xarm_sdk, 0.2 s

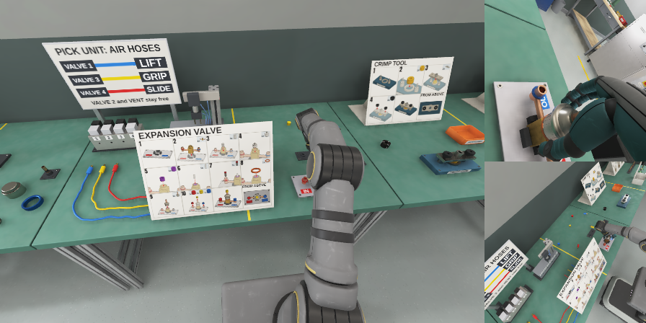R 483 -196 68, 0 -1 -100, -79 -61 0, 56, tips 13 5 104, 17 73 105, 3 74 106. Base. Camera 20 150 655, 69 -8 -72, -11 -99 0
arm.set_servo_cartesian([483.1, -196.1, 67.8, 179.9, -0.4, -52.3])
arm.set_gripper_position(594)
arm.move_thumb(12.6, 4.5, 104.2)
arm.move_index(17.3, 73.2, 105.3)
arm.move_middle(3.2, 73.8, 105.6)
base.move(0.0, 0.0, 0.0)

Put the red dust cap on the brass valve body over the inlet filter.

arm.set_servo_cartesian([483.1, -196.8, 100.5, 179.9, -0.4, -52.3])
arm.set_gripper_position(598)
arm.move_thumb(12.7, 4.7, 104.2)
arm.move_index(17.2, 73.9, 105.2)
arm.move_middle(3.2, 74.0, 105.7)
base.move(0.0, -0.1, 0.0)
